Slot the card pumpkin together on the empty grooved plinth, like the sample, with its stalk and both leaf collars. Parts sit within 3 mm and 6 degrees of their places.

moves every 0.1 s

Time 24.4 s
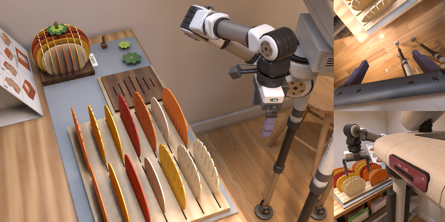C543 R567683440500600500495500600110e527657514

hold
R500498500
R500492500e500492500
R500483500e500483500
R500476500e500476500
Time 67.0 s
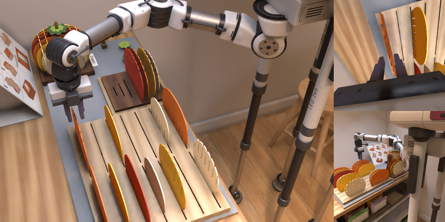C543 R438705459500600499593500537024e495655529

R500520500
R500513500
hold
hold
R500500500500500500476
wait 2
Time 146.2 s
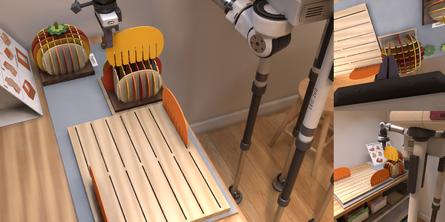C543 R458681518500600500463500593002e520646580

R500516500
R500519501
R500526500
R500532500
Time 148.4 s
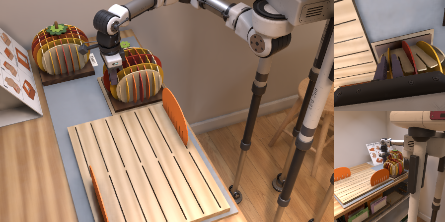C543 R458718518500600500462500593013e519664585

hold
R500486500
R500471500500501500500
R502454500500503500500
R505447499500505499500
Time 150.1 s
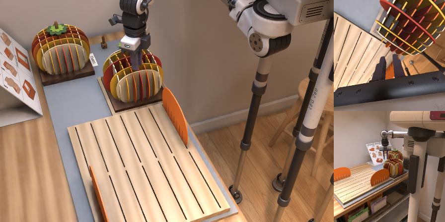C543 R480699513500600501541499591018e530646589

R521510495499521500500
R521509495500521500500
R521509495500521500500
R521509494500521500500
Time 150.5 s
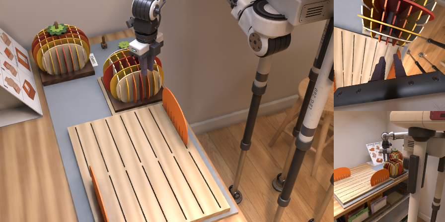C543 R489702512500600500565500576021e533643591

R521510495500521499500e503507505
R520509495500521500500e501511505
R520509495499521500503
R520508495499521500500
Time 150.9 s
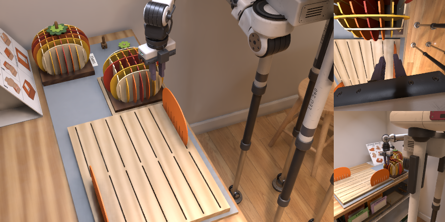C543 R497706510500600500584500554021e535645592

R517507496500517499500
R512506497500512500500
R506504498500507500500
hold
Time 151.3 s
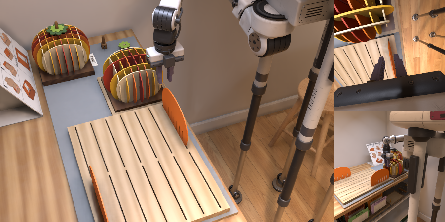C543 R502709509500600500593500537024e536643593

hold
hold
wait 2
R501507500
R501515501
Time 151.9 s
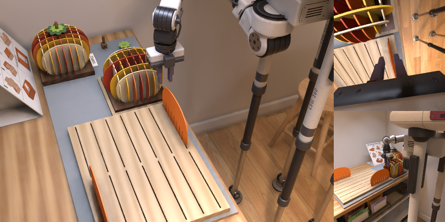C543 R503709509500600500593500537024e536643593

R500521501
R500523501
R500521500
R500517500
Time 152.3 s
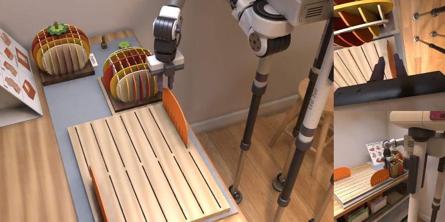C543 R503717509501600500593499537024e534647593

R500510500
hold
hold
R500500500500499500476
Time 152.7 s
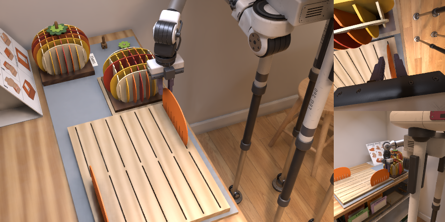C543 R503721509500600500593500537024e534648593

R500500500
hold
hold
hold
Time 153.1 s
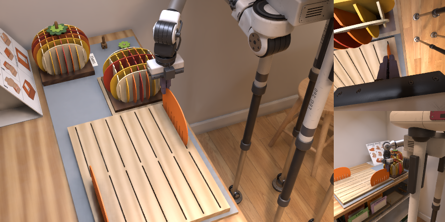C543 R503721509500600500593500538002e534648593

hold
hold
hold
R500487500
R500472500
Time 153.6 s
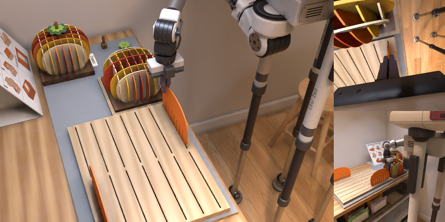C543 R503718509500600500593500538002e534647593

R499456501
R497448502500498500500e506492501
R491447505500493500500e500505502
R484453509500487499500
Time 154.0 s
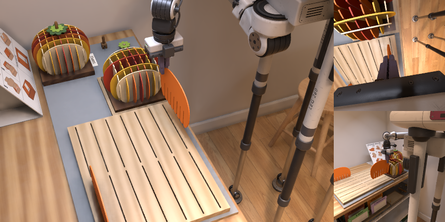C543 R501698510500600500590500543002e537644593

R479466511500482499500
R477477512501480500500e499496498
R477484512501480500500e498497498
R476485513500480500500e497500498
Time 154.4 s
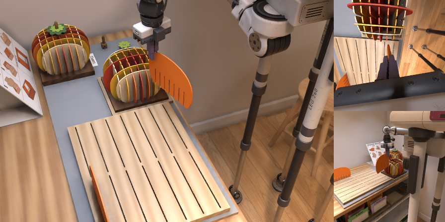C543 R491688514501600500575499566002e536644593

R476485513500479500500
R476486513500479500500
R477485512500479501500
R477485512500480501500e495498496
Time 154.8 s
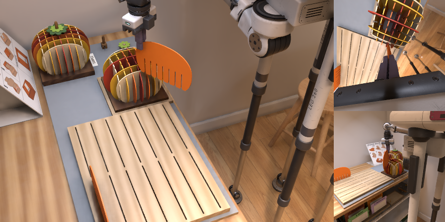C543 R482682519500600500553500585002e533646592

R477485512500480500500e495495495
R477486513501480500500e494495494
R476486513500479500500e497489493
R476485513500479500500e498486492
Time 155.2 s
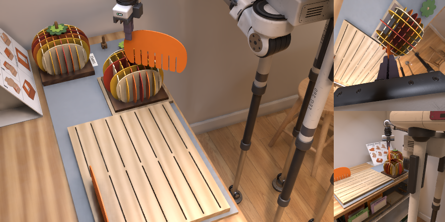C543 R472676524500600500527500596002e531644589

R477484512500479500500
R477485512500479501500
R476486512500480501500
R476486513500480500500
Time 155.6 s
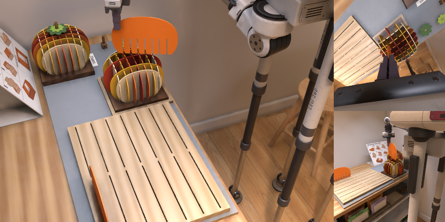C543 R463670529500600500499500600002e528642586

R477488513500479500500
R477493512501479500500
R478505512501480500500
R479517511500482500500
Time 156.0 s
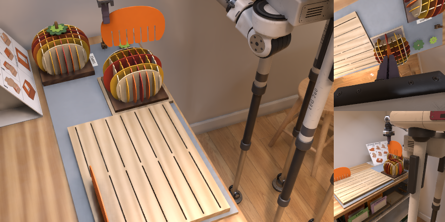C543 R454669534500600500471500596002e523643582

R486525508500487501500e498508502
R493526503e504500504
R499517501500498500500e504497503
hold
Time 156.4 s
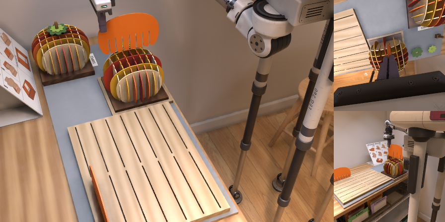C543 R451678535500600500463500593002e523645583

hold
hold
hold
R500505500
R499511500
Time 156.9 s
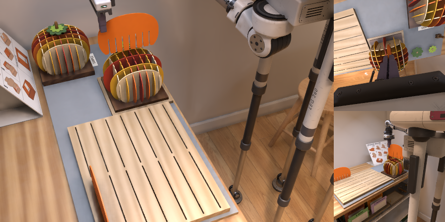C543 R451678535500600500463500593002e523645583

R499517500
R500520500
R501526500
R500532500
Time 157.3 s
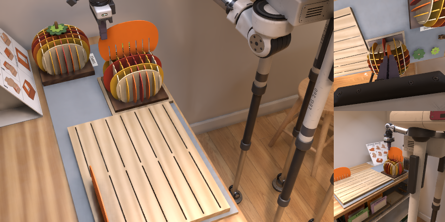C543 R451686535500600500463500593002e523649585

R500537500
R500538500
R500538500
R500537500
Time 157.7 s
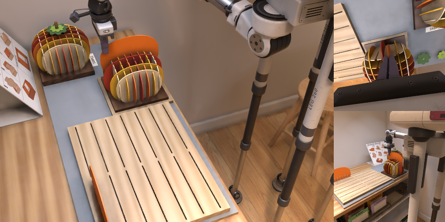C543 R451701535500600500463500593002e524657587

R500535500
R501531500
R500524500
R500517500
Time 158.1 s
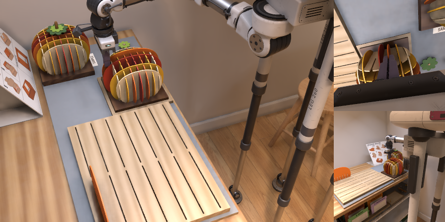C543 R451713535500600500463500593002e524663589

R500509499
hold
hold
R500501500
